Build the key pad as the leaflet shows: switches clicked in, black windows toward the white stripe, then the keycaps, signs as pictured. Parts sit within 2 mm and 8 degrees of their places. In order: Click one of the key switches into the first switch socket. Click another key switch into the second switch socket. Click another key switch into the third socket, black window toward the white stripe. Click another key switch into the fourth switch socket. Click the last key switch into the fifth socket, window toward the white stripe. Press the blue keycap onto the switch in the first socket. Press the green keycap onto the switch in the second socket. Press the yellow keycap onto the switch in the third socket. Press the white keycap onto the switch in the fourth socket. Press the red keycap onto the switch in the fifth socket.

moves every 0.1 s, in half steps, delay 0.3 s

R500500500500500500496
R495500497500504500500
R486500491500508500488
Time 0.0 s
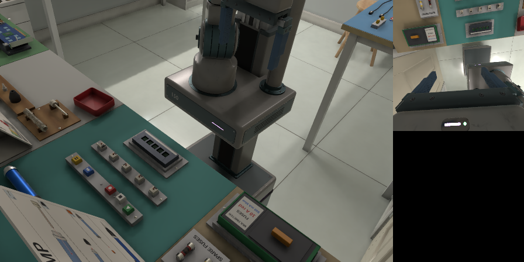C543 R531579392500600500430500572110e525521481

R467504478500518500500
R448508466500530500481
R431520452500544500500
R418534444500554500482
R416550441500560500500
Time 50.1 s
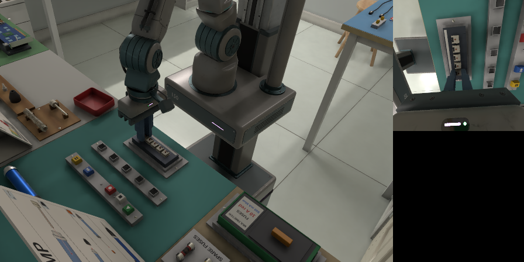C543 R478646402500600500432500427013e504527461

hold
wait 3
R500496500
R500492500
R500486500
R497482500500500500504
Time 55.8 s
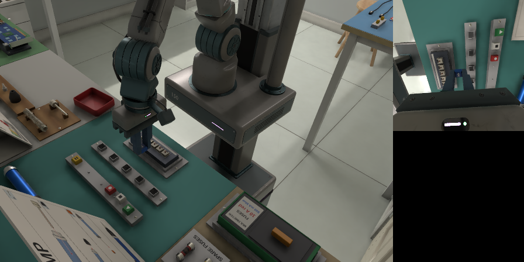C543 R482639385499600500432500427017e502530453

R510512502
R500508500
hold
R499502501
hold
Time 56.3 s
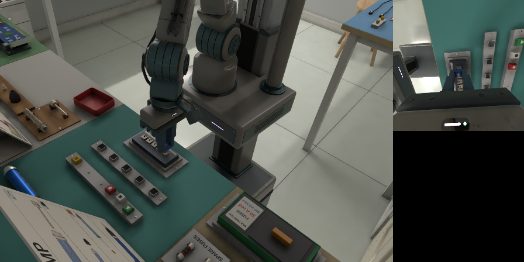C543 R492641389500600500432500427017e508527456

hold
hold
R500502500
R500504500
R500510500
R500512500
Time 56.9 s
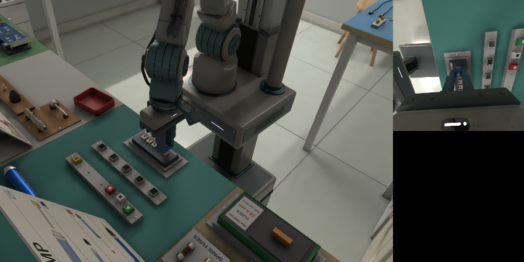C543 R492642389500600500432500427017e507527456

R500514500
R500510500
R500512500
R500514500
R500518500
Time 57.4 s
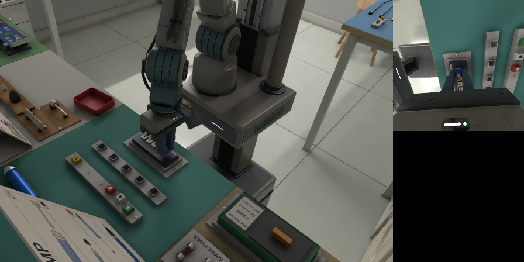C543 R492645389500600500432500427017e506528455

R500522500
hold
hold
R500512500
R500504500
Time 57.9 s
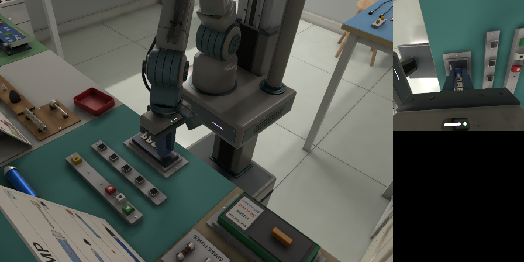C543 R492645389499600500432499427017e506528454

R500498500
R500494500
hold
R500494500
hold
hold
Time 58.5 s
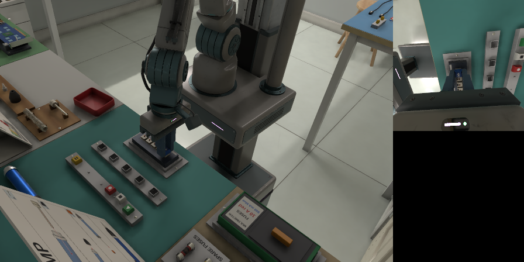C543 R492645389500600500432500427017e506528454

hold
R500502500
R500506500500498500510
R500506500500498500507
hold
hold
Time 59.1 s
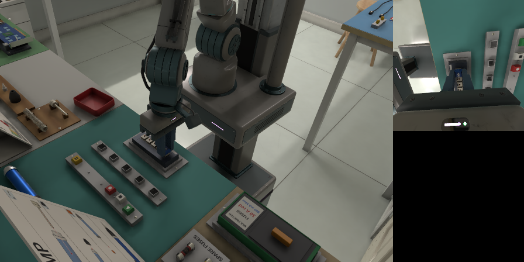C543 R492644389500600500432500427017e506528454

hold
hold
hold
hold
hold
R500496500
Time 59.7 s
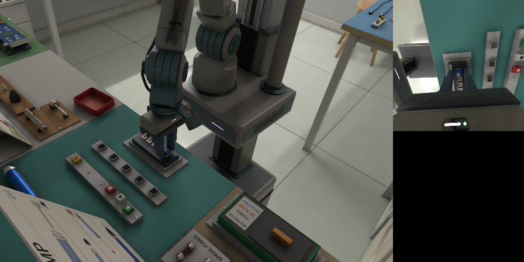C543 R492645389500600500432500426024e506528454

R500490500
R500484500
R499482499500502500500
R495480488500514500500
R489480475500532500500
R479482449499558501500
R470488430500578500500
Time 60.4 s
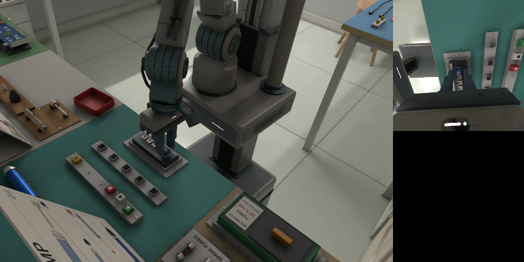C543 R492643389500600500432500426024e507528455

R465494419499590499500
R465498419499594499500
R468502419499594501500
R467506417499594501500
R467512417499594501500
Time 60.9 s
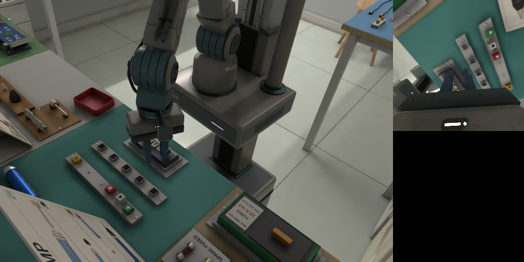C543 R486639375500600500405500470024e505531447

R465514421499590501500
R474520438500572500500
R483524459499548499500
R491520481497524500500
R496514493
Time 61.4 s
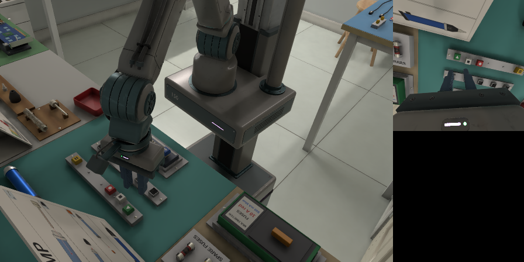C543 R478641355500600500413500549024e503542430

R500510500
hold
hold
R500500500500500500500
hold
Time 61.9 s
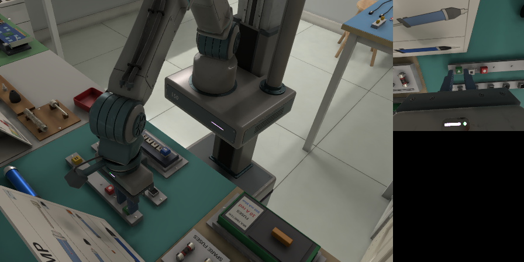C543 R476645349500600500426500567024e502547424

hold
hold
R500506500
R500514500
R500518500
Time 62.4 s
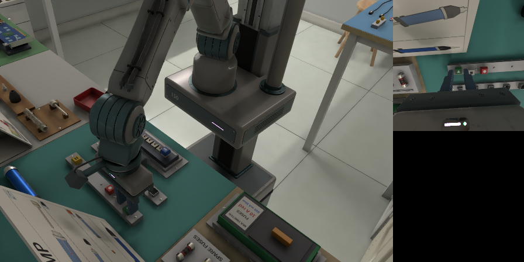C543 R476646349500600500426500567024e502547424

R500516500
R500512500
hold
R500502500
R500500500500500500494
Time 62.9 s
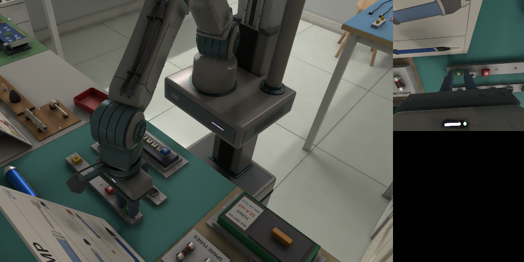C543 R476649349500600500426500567024e502548423

hold
R500500500500500500494
hold
hold
hold
